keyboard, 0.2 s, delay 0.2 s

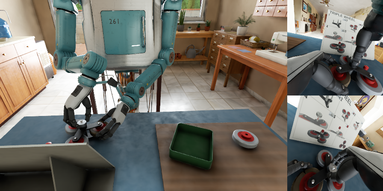R -233 359 456, 0 100 0, -64 0 -77, 26, tips 15 26 125, 24 67 126, 7 67 125. L -175 409 475, -80 57 -21, -25 0 97, 73, tips 15 1 125, 24 -86 126, 6 -88 125. Base. Camera 437, 0 48 88, 100 1 0

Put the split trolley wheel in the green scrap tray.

R> a1 q21 x18 thumb 0 2 0 index 0 -3 0 middle -1 -1 0 L> x15
